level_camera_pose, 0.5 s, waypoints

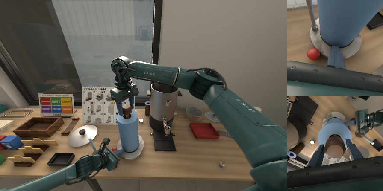R -83 294 368, 0 100 0, -63 0 -77, 58. L -128 557 311, 48 62 62, 79 0 -61, 0. Base. Camera 592, 0 50 86, 100 0 0
R479573342500600500437500423058 L468639328548562562579500439000 B500500500

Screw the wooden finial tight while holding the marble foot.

R479573342500600500444500417040 L468641327547564561579500439000
